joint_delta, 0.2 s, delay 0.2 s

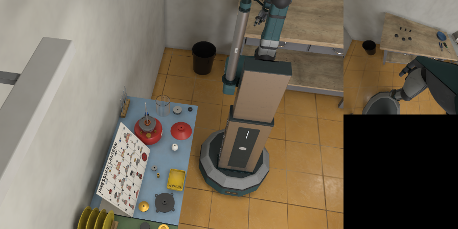R joints 1 -1 131 35 37, 430 27 380, -25 36 -90, 77 -49 -41, 30, tips 15 16 124, 15 77 125, 6 44 74. Torso joints 785. Base. Camera -1337 290 1763, 57 10 -81, 16 -99 0

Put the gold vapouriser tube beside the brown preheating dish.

R499495504500496499t500500500i500500500m500500499 B490500489
